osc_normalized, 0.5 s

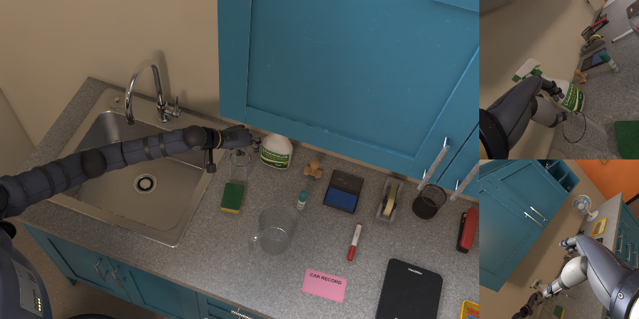R 515 -299 1362, 51 86 -3, 86 -51 2, 96, tips 15 -12 123, 21 106 124, 4 106 125, -13 107 122, -28 104 102. L 812 263 1060, 39 7 -92, -91 20 -38, 26, tips 15 -26 124, 24 -67 125, 7 -68 125, -10 -40 66, -22 -39 60. Camera 401 -532 2413, 23 48 -84, 91 -40 2

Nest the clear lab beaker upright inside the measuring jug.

[0.000, 0.000, 0.000, 0.000, 0.000, 0.000, -1.00, 0.000, 0.000, 0.000, 0.000, 0.000, 0.000, 0.000, 0.000, 0.000, 0.000, 0.000, 0.000, 0.000, 0.000, 0.000, 0.071, 0.061, -0.343, 0.000, 0.000, 0.000, 0.46, 0.000, 0.000, 0.000, 0.000, 0.000, 0.000, 0.000, 0.000, 0.000, 0.000, 0.000, 0.000, 0.000, 0.000, 0.000]
